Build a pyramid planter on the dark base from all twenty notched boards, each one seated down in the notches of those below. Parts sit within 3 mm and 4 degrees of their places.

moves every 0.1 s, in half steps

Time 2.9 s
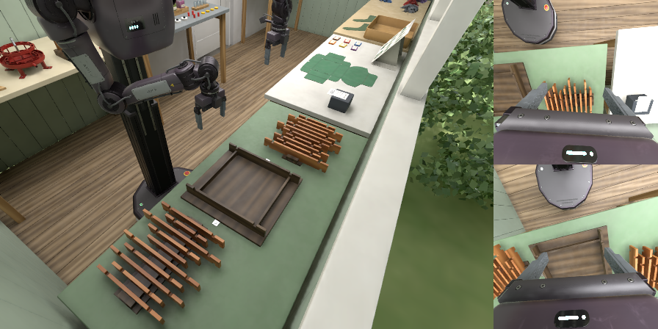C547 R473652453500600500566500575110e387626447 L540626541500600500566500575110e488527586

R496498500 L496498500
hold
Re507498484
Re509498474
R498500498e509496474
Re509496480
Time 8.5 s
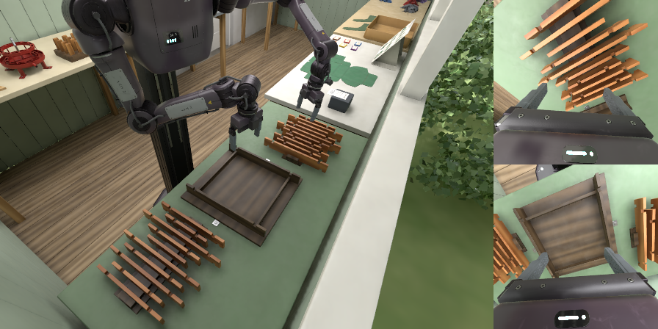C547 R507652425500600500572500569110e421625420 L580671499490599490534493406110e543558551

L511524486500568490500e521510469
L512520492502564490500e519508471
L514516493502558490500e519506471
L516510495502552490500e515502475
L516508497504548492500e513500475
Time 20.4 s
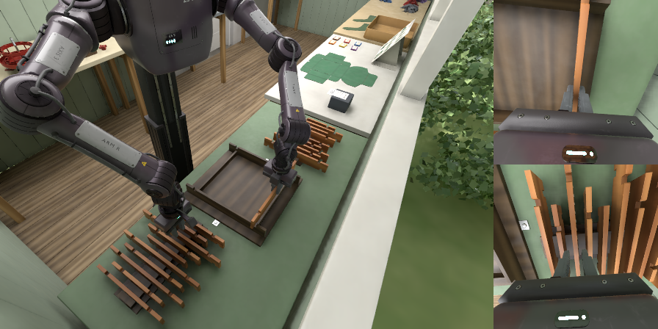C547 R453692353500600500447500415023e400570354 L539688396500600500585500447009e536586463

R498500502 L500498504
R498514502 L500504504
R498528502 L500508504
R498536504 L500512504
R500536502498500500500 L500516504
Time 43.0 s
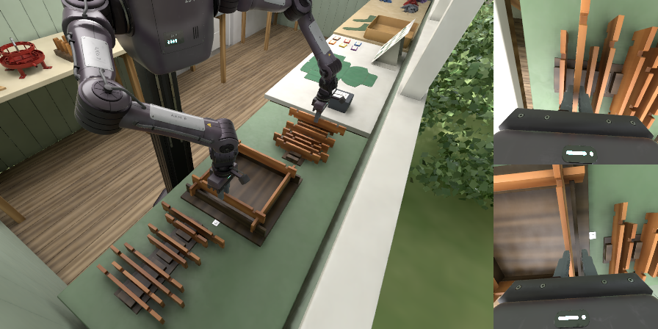C547 R488680383500600500447500415023e429574361 L602689515501600500449500414009e552566534

R435476431e439468470 L481446475500476500500
R429492423e431476475 L472466457500468500500
R429500421 L466472439500464502500
R429504423 L457474428500464502500
R431506423 L451476418500466500500
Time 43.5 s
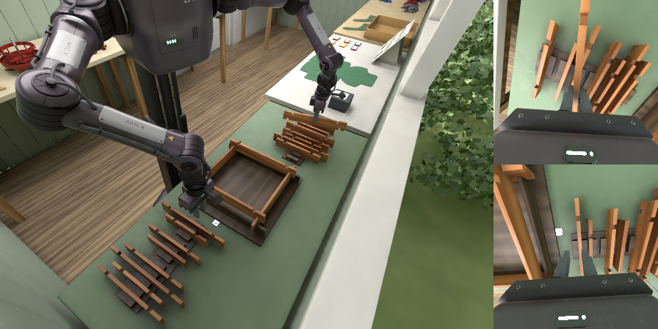C547 R469679362500600500447500415023e410567354 L593680500500600500478500402009e550561538

R429506423 L446478414500468500500
R429508423 L446480412500470500500
R429512423 L446482410500472500500e516502461
R429514425 L446484410500474500500e518502453
R431516423 L448486410500476500500
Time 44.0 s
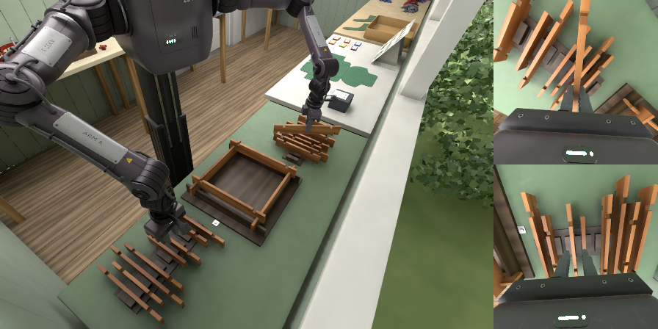C547 R450682340500600500447500415023e395565354 L578676475500600500505500400009e553561532

R431518423 L446488410500476500500
R431524427 L446488412500476500500
R435528431 L446488412500476500500
R446530444 L446490412500474502500
R467532465 L448490412500476500500e509512422
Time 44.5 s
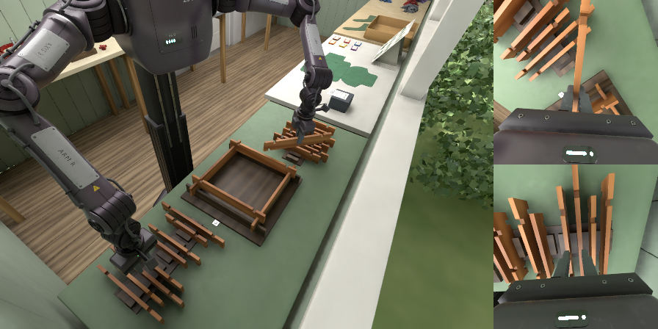C547 R433690322500600501447500415023e390567355 L564673450500600500529500404009e557566516

R483526485e520514499 L448492412500476500500e503514418
R494510496 L448492412498474500500e499516416
L448494412498474500500
L448494412500474500500
L448498414500472500500
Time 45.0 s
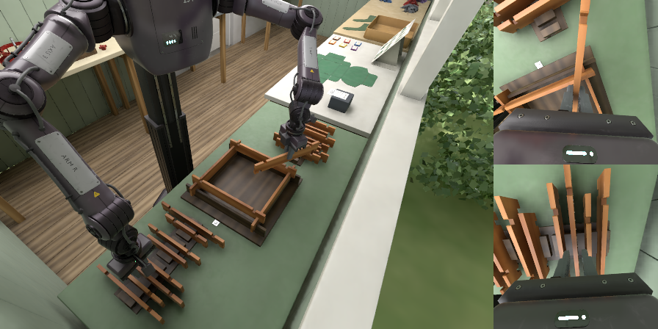C547 R432692320500600500447500415023e392569355 L550672425500600500551500414009e556570494

L448498412500470500500
L448500414500468500500
L453504422498466500500
L459508434498464498500
L468510449500466500500
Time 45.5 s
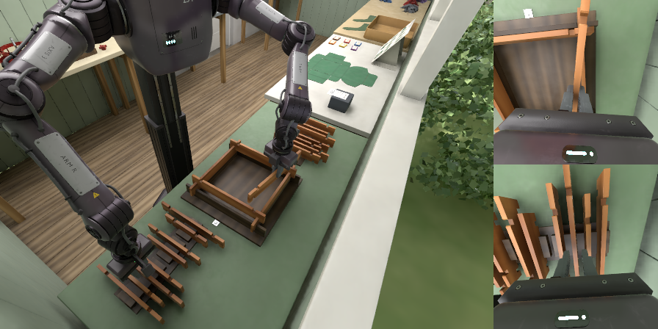C547 R432692320500600500447500415023e392569355 L537673403500600500576500435009e547576472

L479512467500472500500
L489510482498478500500
L496508494498486500500
hold
hold
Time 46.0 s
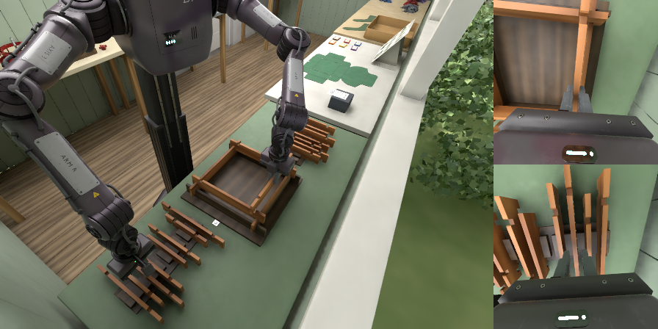C547 R432692320500600500447500415023e392569355 L535676399500600500585500447009e543579467

hold
hold
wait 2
R502498506 L500498506
R502496508
R500496506
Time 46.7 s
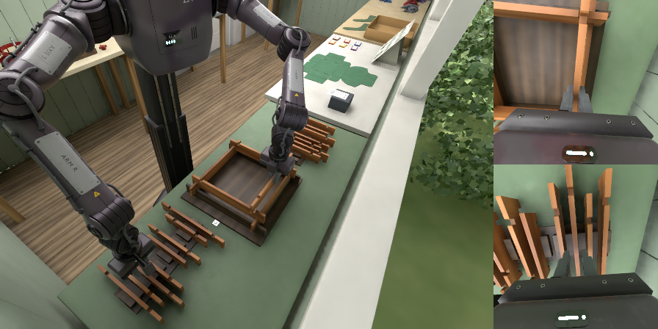C547 R432692321500600500447500415023e392569355 L535676399500600500584500446009e543579467

L500498504
hold
R500500502 L500500504
R500512504 L500504504
R498526504 L500508504
R498534502 L500514504
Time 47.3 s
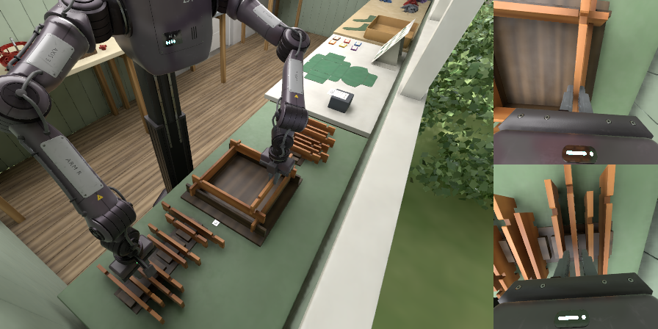C547 R432696321500600500447500415023e393571355 L535677399500600500584500446009e543579467

R500536504 L500516504
R500530504 L500516504
R498520504500500500478 L500514504
R500508502 L500514504
L500512504
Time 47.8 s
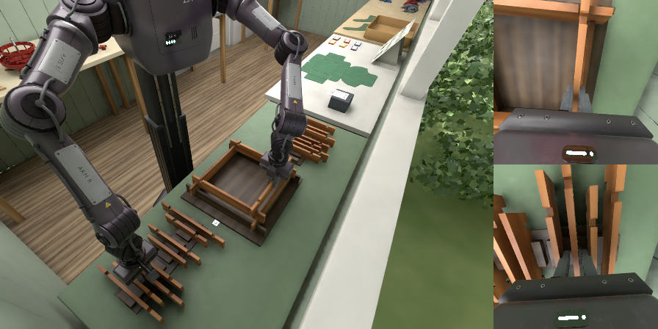C547 R432703321500600501447500415023e397576356 L535682399500600500584500446009e541582467

L498512502
L500510502
L500504504
hold
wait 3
L500502504500500500513
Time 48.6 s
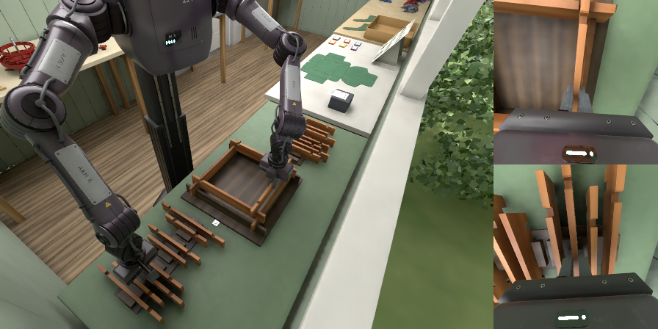C547 R432703321500600501447500415010e397576356 L535684399500600500585500447009e540582466

Le496496490
hold
hold
hold
hold
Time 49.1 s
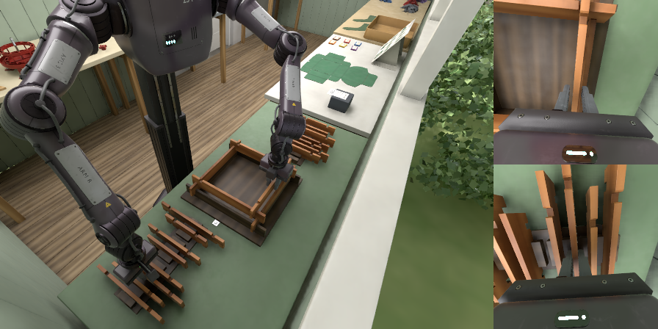C547 R432703321500600501447500415010e397576356 L535684399500600500585500447022e540582466

R498488504 L498486504
R498468504 L498464504
R498444504498502500500 L502452506500504500500
R500422506498504500500 L505454514500516500500
R504422512500512500500 L509464524500526500500
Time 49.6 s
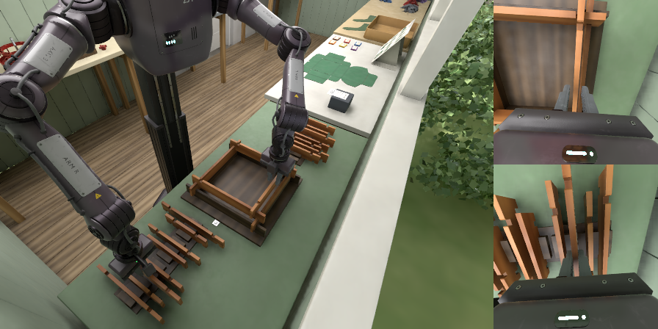C547 R432692321500600499446500416010e390569355 L535676400500600500581500442022e544578468

R511444526502524500500 L515476533500534500500
R518464543502532500500 L524484545500536500500
R526472559500536500500e492490500 L528488557500536502500
R533474573500536500500 L533492567500536502500
R538474587500536500500 L539494574500538500500
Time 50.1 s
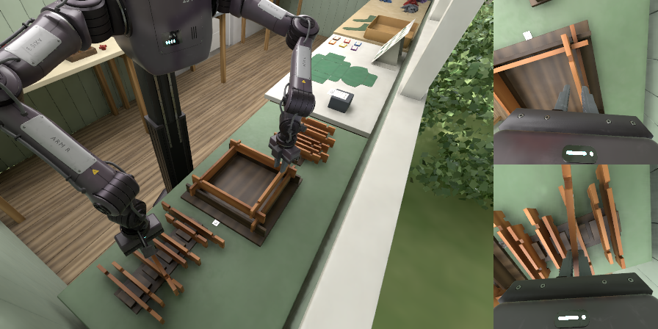C547 R438681333500600500424500435010e384564355 L542672413500600500558500418022e551573480

R540476594500534500500 L541498580500538500500
R542478596500532500500 L544502586500536500500
R544482596500530500500 L546504588500536500500e517480567
R544484596502530500500 L548506590500536500500e513476570
R544486598502530500500 L548510590500536500500
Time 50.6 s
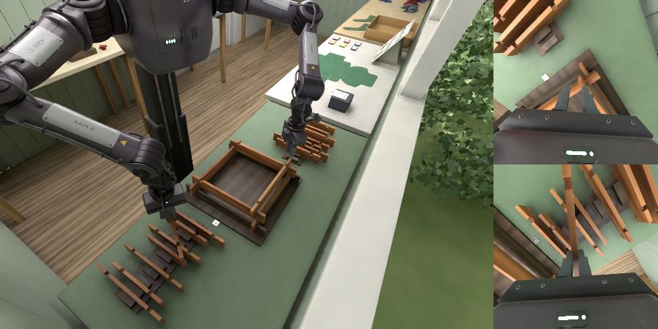C547 R450676359501600500408501462010e387566355 L555672436500600500525500403022e557567501

R544486598500528502500e556514494 L546514590500536500500
R544488596500526500500e564514495 L546516590500538500500
R544488596500526500500 L544518588500538500500
R542490596502528500500 L541520582500536500500
R542492598502528500500 L537524575500536500500
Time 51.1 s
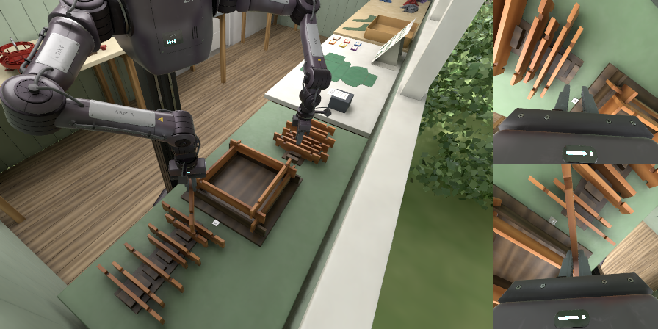C547 R463673386500600500401500487010e404571355 L568677460500600500490500400022e556564519

R540494596500530500500 L533528567500538500500
R542494596500530500500 L530530561500538500500
R542496596500532500500e589528530 L524532549500536498500
R542498594500534500500e600510536 L518536537500536498500
R540502590502534500500e604492540 L511536526500530500500
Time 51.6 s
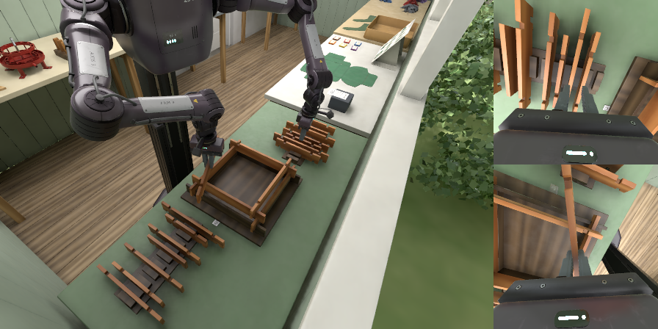C547 R475672413500600500401500517010e428579362 L576687475500600500456500410022e555565525

R535504583502536500500e590494542 L505532514500522500500
R529506571500536500500e574500543 L500524506500512500500
R520510555500536500500e554504538
R514512537500532500500
R505512522500524500500 L496496498500500498500
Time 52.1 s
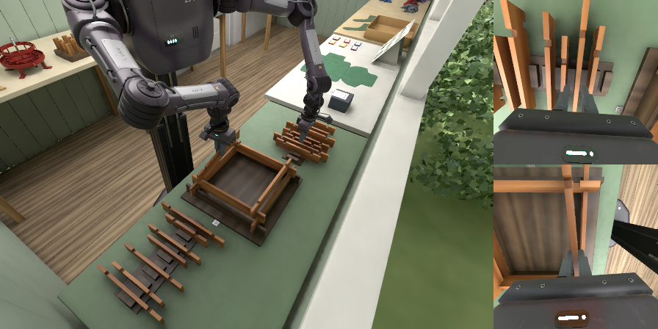C547 R484675430500600500412500548010e446579373 L577692477500600500447500415022e555567523

R502508510500514498500
hold
R498500500
R498500498500500500500
hold
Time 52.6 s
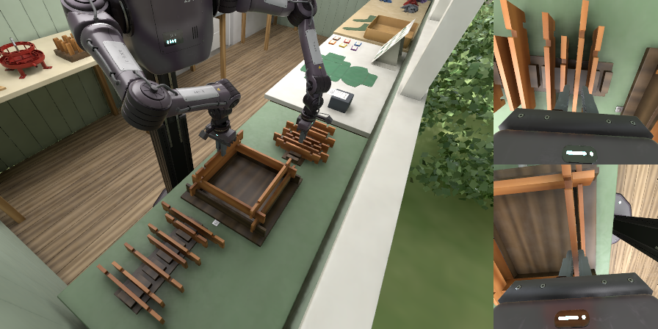C547 R484676432500600500415500553010e446581374 L577692477500600500447500415022e555567523

R496498500
L496498500
L494498498
hold
L496496498
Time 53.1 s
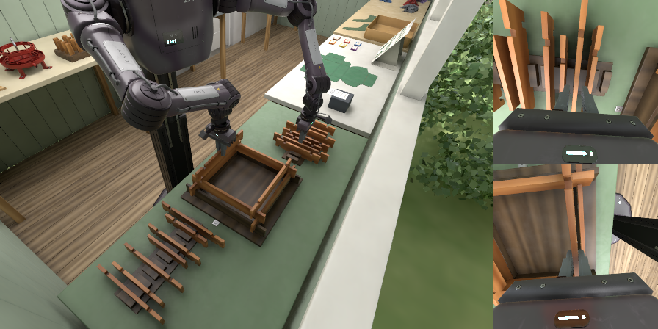C547 R484676432500600500415500553010e446581374 L577692477500600500447500415022e555567523

hold
hold
R498504498 L498514500
R496510498 L498530500
R496516498 L496536500
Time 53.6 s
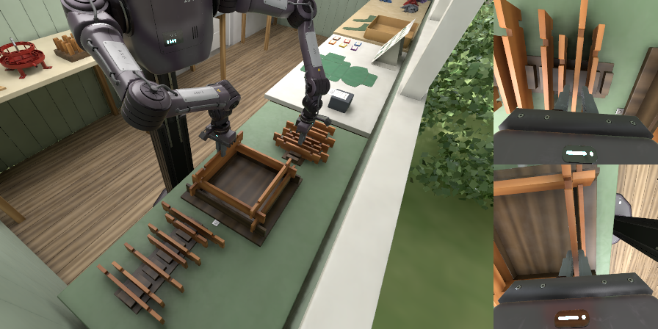C547 R484677431500600500415500553010e446581374 L577696477500600500447500415022e555569521

R498518500 L498536500e501520470
R498516500 L496528502
R496514500 L498518500500500500478
R496514502
R498512502 L496500500
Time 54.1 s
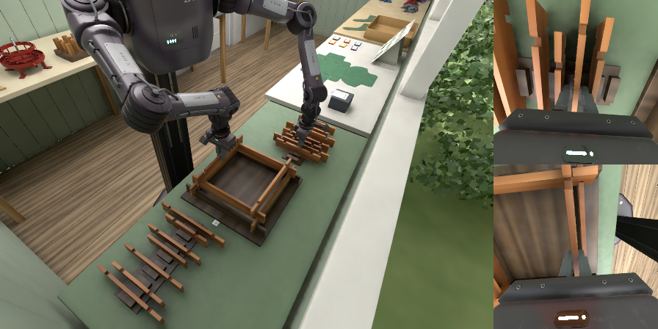C547 R484682431500600500415500553010e446584375 L577703476500600501447500415022e555573516

R498512500
R496510500500500498500
hold
hold
R498502500500500500513
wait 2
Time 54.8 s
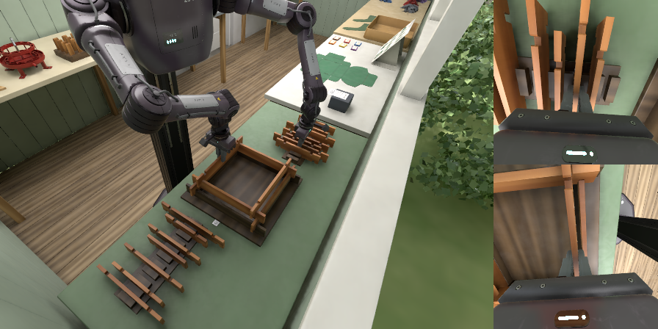C547 R484684431501600500415501553010e446585375 L577703477500600500447500415009e555573516

hold
hold
hold
R496494500 L498494500
R496474500 L498478500
